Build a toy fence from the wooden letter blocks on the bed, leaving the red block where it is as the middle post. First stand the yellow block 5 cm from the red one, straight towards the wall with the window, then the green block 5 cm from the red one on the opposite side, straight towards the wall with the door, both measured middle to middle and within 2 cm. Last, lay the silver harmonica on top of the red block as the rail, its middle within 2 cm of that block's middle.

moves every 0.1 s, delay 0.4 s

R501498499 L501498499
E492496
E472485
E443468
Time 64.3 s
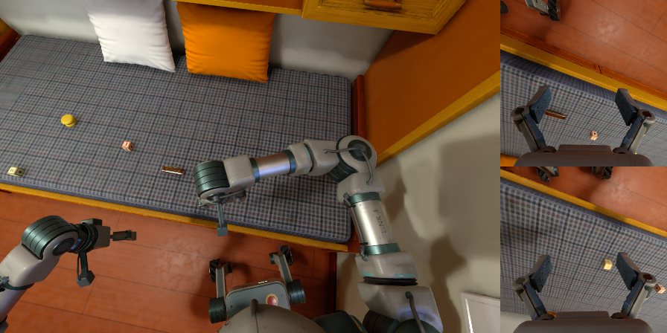C569 R481656284500600500402500481096e559612299 L400665257500600500402499481096e366618185 E489569

E410450
R501499500 E381435
E360423
E347416
E345414
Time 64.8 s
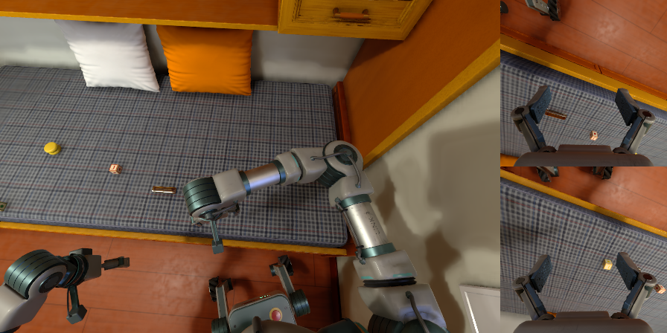C563 R472657278500600500407500462096e546613307 L398667235500600499407500463096e379620158 E478563

E351418
E368427
E393441
E426459
hold
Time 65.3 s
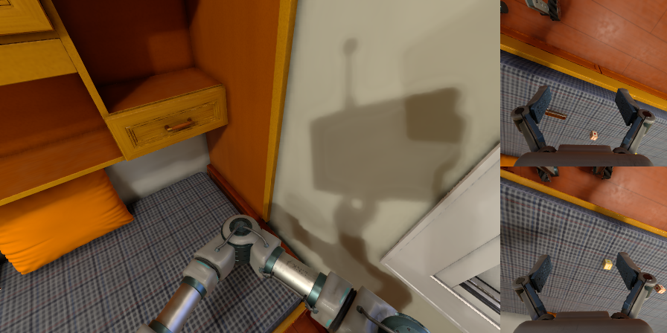C538 R451664240500600500462500408096e482620313 L430674157500600499461500408096e471627089 E433538

hold
hold
hold
hold
hold
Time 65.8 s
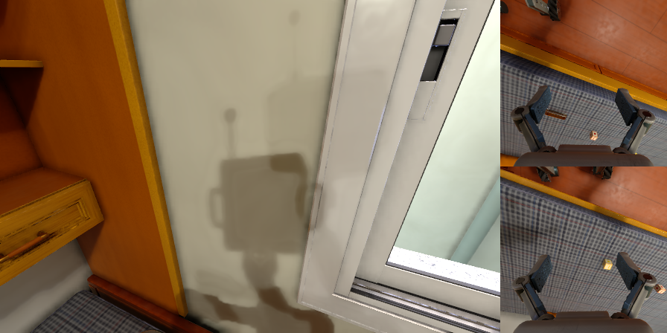C525 R452669218500600500501500400096e452625298 L464678134500600500500500400096e528631087 E410525

hold
E502501
E515504
E536510
E563517
E590524
E615531
E636537
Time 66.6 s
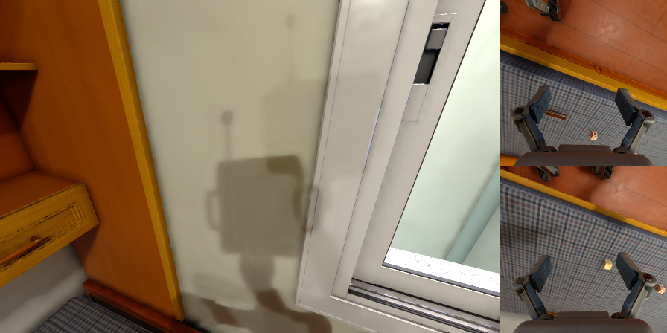C525 R451669220500600500498500400096e454625299 L462678135500600500498500400096e525631087 E411525

E653542
E667545
E675547
E678548
E674547
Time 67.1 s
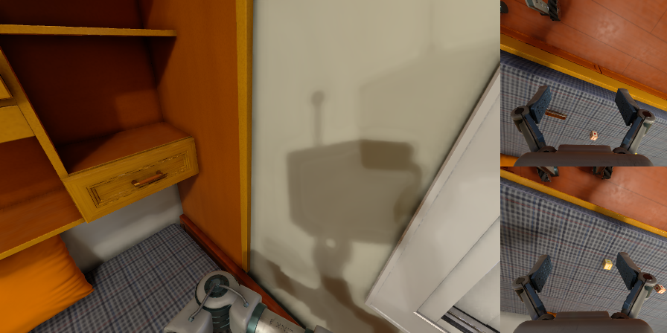C534 R454665247500600500446500416096e497621314 L418675170500600499446500416096e447628096 E443534

E666545
E654542
E636537
E614531
E589524
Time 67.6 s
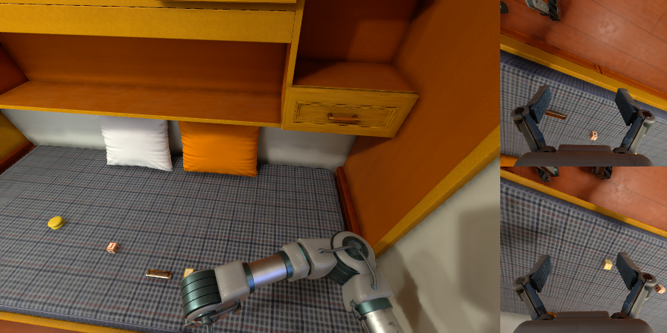C549 R487661281500600500400500493096e566617285 L403670263500600500400500494096e360623196 E496548

E562516
hold
hold
hold
hold
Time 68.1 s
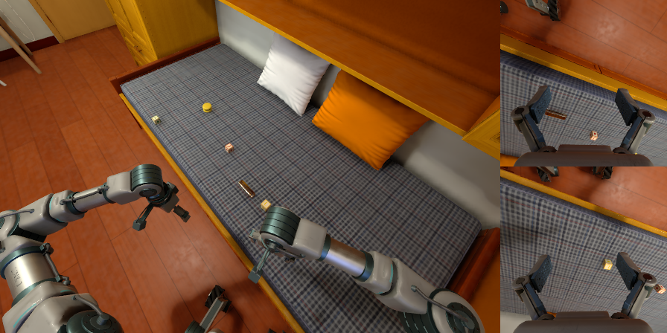C559 R519658281500600500417500556096e584614236 L442667319499600500417500556096e367621293 E534559

hold
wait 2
B500501499
B502506496
B506516491
B510527485
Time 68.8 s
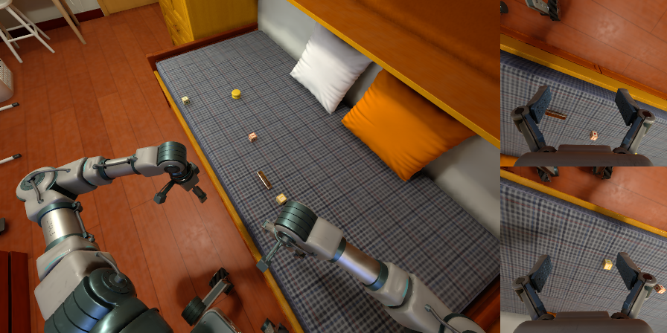C560 R523657280500600500422500563096e584613229 L449667324499600500422500563096e373620304 E539560

L496501502 B514536479
B517544474
B520550470
B523555466
B524558464
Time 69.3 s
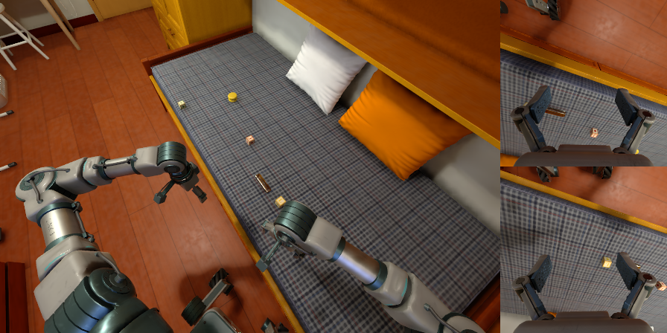C560 R521658281500600501422499563096e582614232 L448667325499600500422499563096e370620305 E539560

B525561463
B526562462
B526562462
B525561463
B523557466
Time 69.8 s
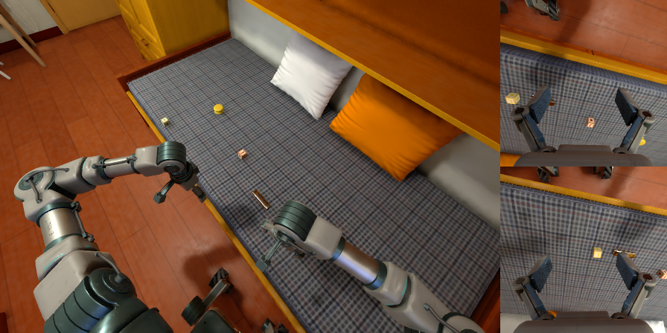C560 R522658280500600500422500563096e583613230 L449667325499600500422499563096e372620304 E539560

R500498498 B520551469
B517544473
B514536478
B511528483
B507519489
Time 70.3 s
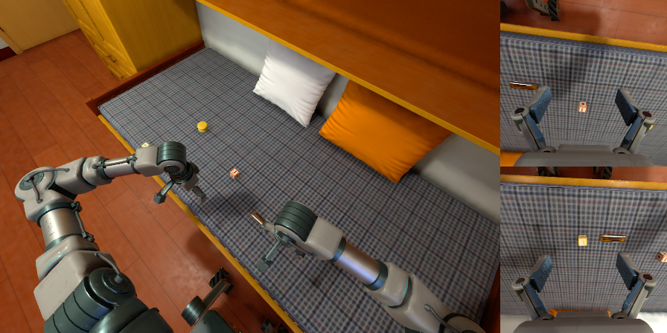C560 R523657279500600500422500563096e585613228 L450668324500600500422500563096e373620303 E539560

B504509495
hold
hold
L501498498
hold
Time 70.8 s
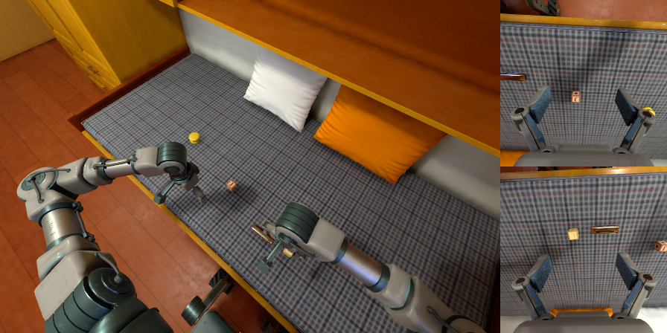C560 R524657279500600500422500563096e586613227 L450667323500600500422500563096e374620303 E539560

hold
hold
hold
hold
hold
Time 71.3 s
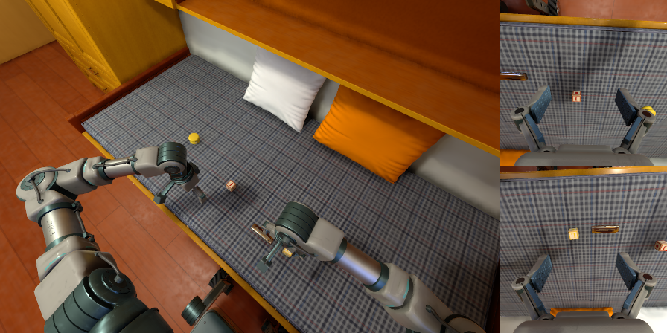C560 R523657280500600500422500563096e584614229 L449667324499600500422499563096e372620304 E539560

R511498490 L512502493500506500472
R523498480 L525506486500512500500e527545512
R533499472 L536508481500516500500e536539517
R539499468 L540508479501518500500e539525520
R541499465 L542509479501519500500e541517521
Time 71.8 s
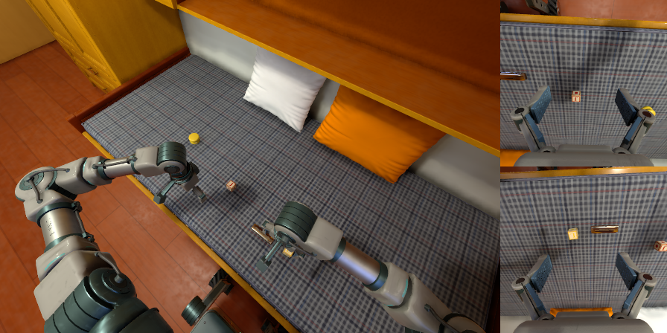C560 R524657279500600500422500563096e586614228 L451668323500600500424500565095e375624305 E539560

R542499465 L542510479500519500500e541511520
R541498466499500500500 L540510479500519499500e540506517
R541498466 L539510479500519499500e541506515
R541499466 L540510479500519499500e543505514
R540499467 L541510479500519500500e546509510
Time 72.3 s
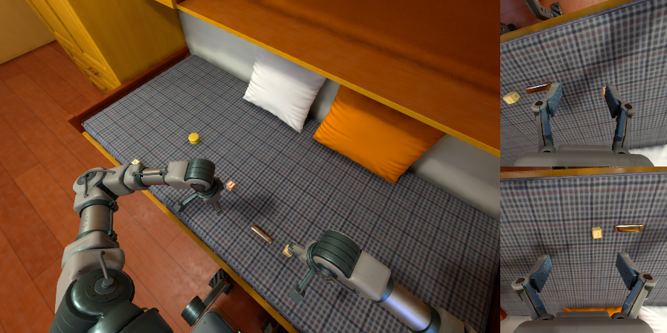C560 R544657262500600501422499563096e600614205 L471674313499600500450499586068e395637315 E539560

R534499471 L540510479500519500500e546507507
R526498478 L540510479500518499500e545504505
R514499488 L540510479500518499500e545506502
R504499496 L540510480500519499500
L539510480499519499500
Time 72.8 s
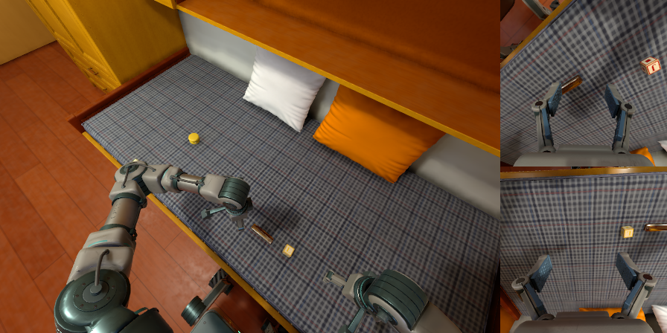C560 R565658246500600501422499563096e607614178 L493680303499600500483499599068e418640322 E539560

L540510480500519499500
L540510479500518499500
L540511479500518499500
L538513480500519499500
L535516482500518499500
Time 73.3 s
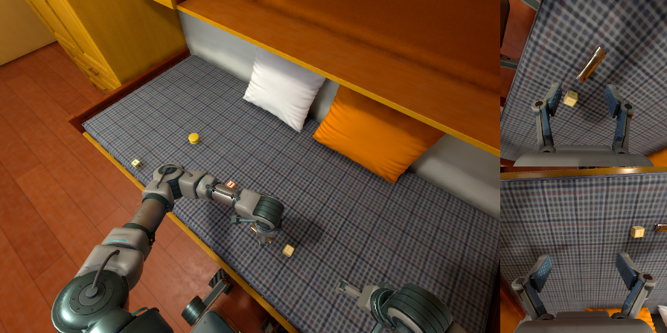C560 R569658243500600500422500563096e607613174 L515687292499600500518500598068e442644321 E539560

L526521487500516499500
L515523493500513499500
L505516497499508499500
hold
hold
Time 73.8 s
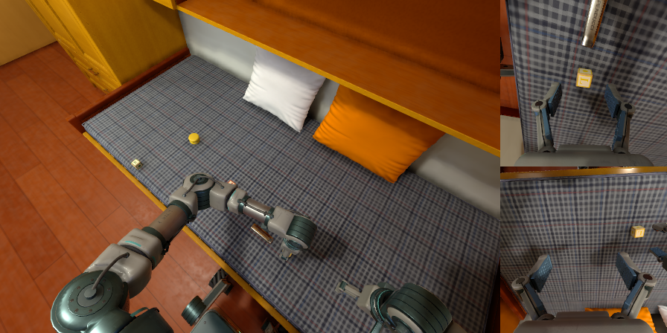C560 R568658243500600500422500563096e607613174 L534696283499600501550500587068e462647314 E539560

hold
hold
hold
R498497500 L499498500
L498497500
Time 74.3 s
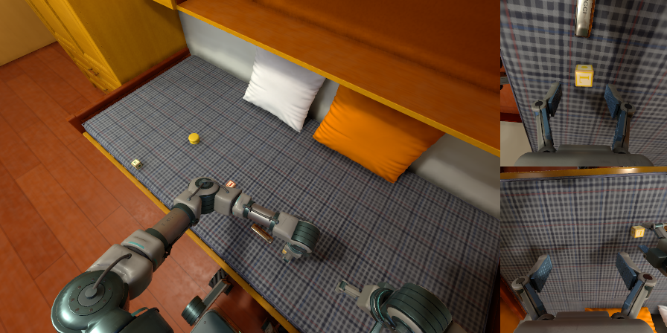C560 R568658243500600500422500563096e607613174 L536700282499600500556501583068e462649312 E539560

hold
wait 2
L499509500501500499500
L499519500
L498524500e498508496
R499498500 L499522500500499499500e499507497
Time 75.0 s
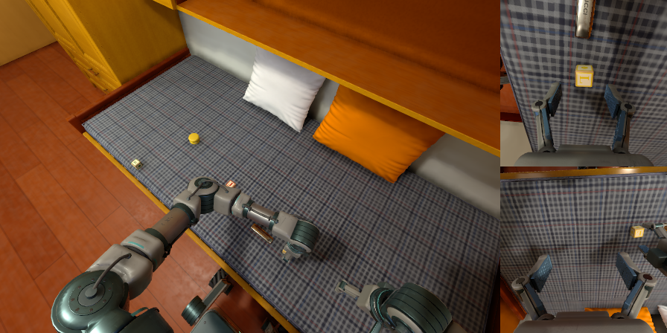C560 R568657243500600500422500563096e607613174 L535700282499600500556501583068e462648313 E539560

L499517500
L499511500
L499504500
hold
L499498500
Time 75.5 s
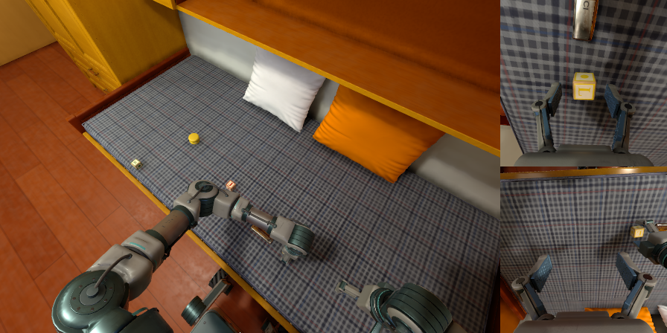C560 R568657243500600500422500563096e607613174 L535711282500600500555499584068e461652311 E539560

L500498500500500500460
L499498500500500500460
L499498500500500500460
L499498500500500500460
L499498500500500500460
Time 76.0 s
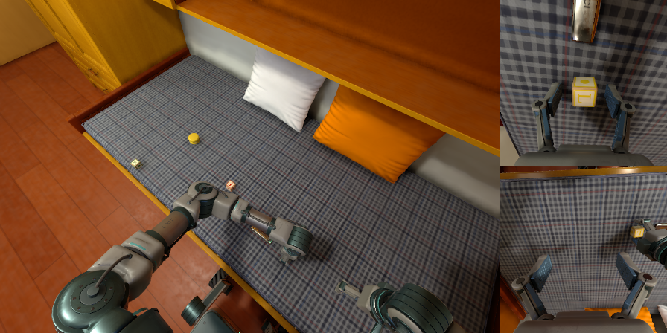C560 R568657243500600500422500563096e607613174 L535713282501600501555499583067e461653310 E539560

hold
hold
hold
L500485500
L498470501500501500500
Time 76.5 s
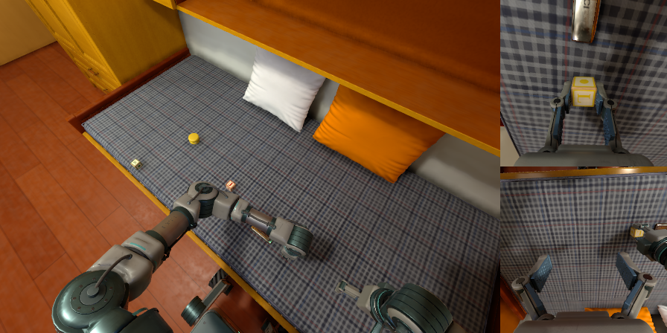C560 R568657243500600500422500563096e607613174 L535713282500600500555499583032e460653310 E539560

L493460508
L485461516499502500500
L476474528
L469489537500502501500
L466498541
L465499542500501500500e459489512
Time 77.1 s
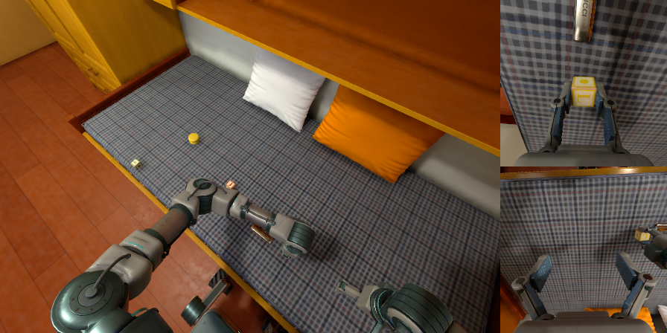C560 R568657243500600500422500563096e607613174 L533700285501600501556499583032e458647315 E539560

L465499541500502500500e460488510
L466498541e462489507
L466500541500501500500e464490504
L465499541500501500500
L466499540500502500500
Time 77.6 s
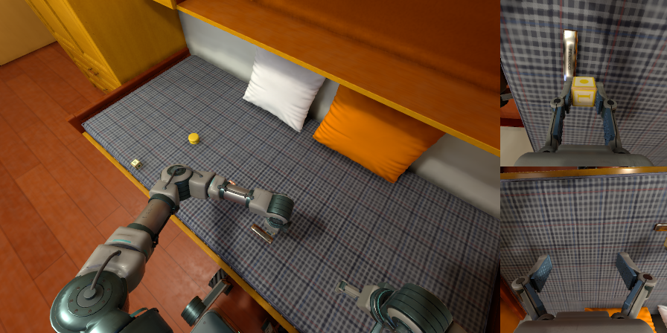C560 R568657243500600500422500563096e607613174 L517696305501600500559500581032e436641323 E539560

L466499541501502501500
L466501541
L468505538500501500500
L478514526
L488520514501501500500
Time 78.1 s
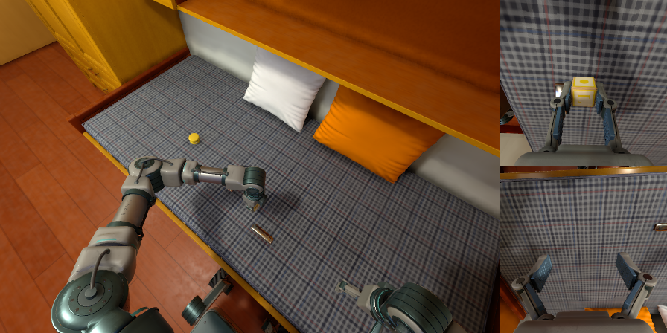C560 R568657243500600500422500563096e607613174 L499696327501600499561500579032e417636324 E539560

L496514504
L499504500
hold
hold
hold
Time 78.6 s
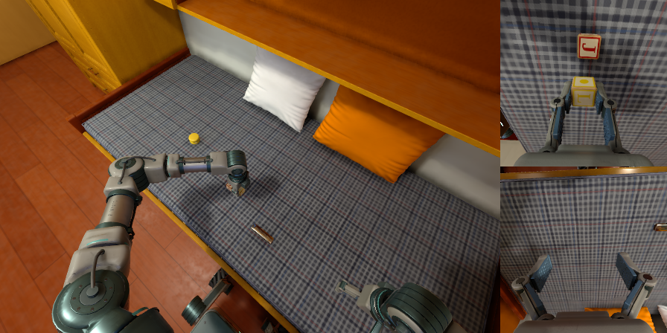C560 R568657243500600500422500563096e607613174 L487703341500600500563500578032e410636322 E539560

hold
hold
L501498498
hold
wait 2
L499506503
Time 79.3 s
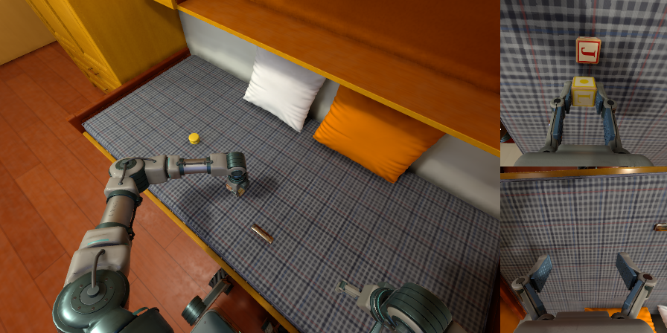C560 R568657243500600500422500563096e608613174 L487704341500600500563500578032e410636322 E539560

L498515505
L498518504
L499515502e506505500
L499510500500500500500
L500505499500500500535
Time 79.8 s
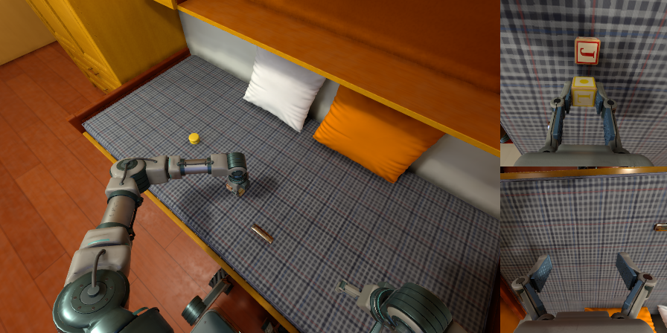C560 R568657243500600500422500563096e608613174 L487707342500600500563500578032e411637322 E539560

hold
hold
L500498500
hold
hold
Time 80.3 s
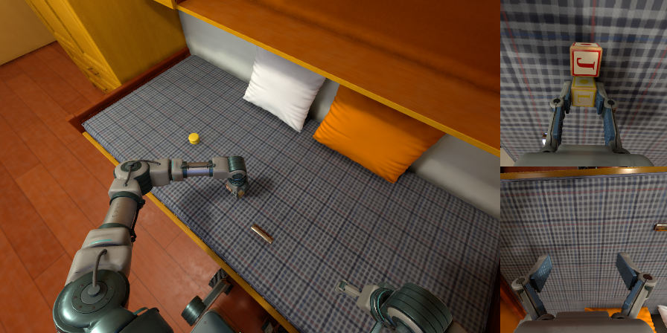C560 R568657243500600500422500563096e607613174 L486713343500600500563500578045e412638321 E539560

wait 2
L499484499
L498469500
L491459502
L481460504500499500500
L466475509
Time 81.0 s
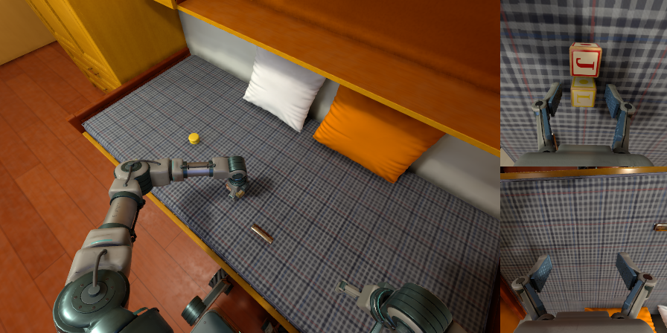C560 R568657243500600500422500563096e607613174 L486712343500600499563500578067e411638321 E539560

L454491512500499500500
L447500513
L447500514499499500500
L448500514500498500500
L448501514
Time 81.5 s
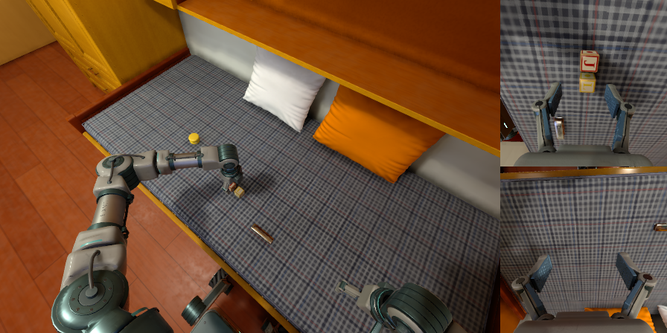C560 R568657243500600500422500563096e607613174 L476696346500600500562500578067e398629320 E539560

L447501514500499501500
L448500514500499501500
L448500513500498500500
L448500513
L448500514
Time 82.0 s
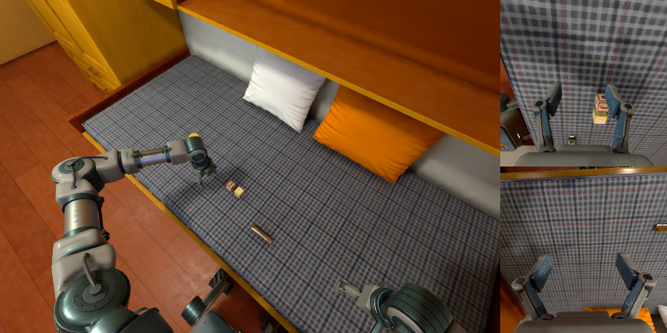C560 R568657243500600500422500563096e608613174 L448697353500600500560500580067e380621311 E539560

L448500514500499501500
L448500513
L448500513501498500500
L448499514
L449500513
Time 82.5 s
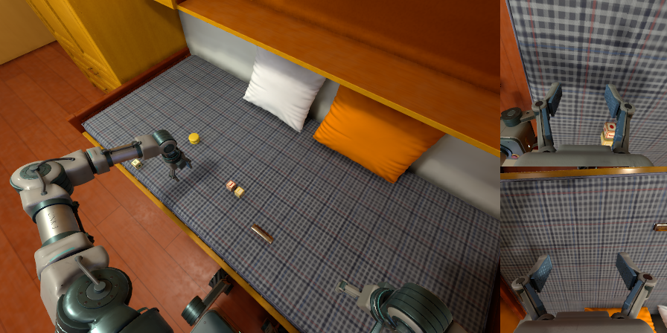C560 R569657243500600500422500563096e608613174 L419698361500600500559500581067e371613304 E539560

L449500513500499501500
L448500513
L448500514501498501500
L450500513
L457500511
